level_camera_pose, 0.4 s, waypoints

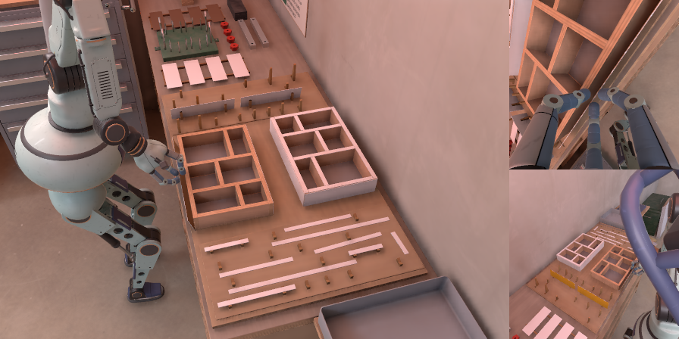R -228 1007 957, 55 82 13, -80 57 -19, 15, tips 0 -15 147, 13 8 147, -13 8 146. Base. Camera 1079, 0 72 70, 100 0 0
R443752489555582513420557481015t500500500i500500500m500500500 B500500500

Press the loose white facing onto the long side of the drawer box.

R446753490556582513420557483015i500501500 B500501500
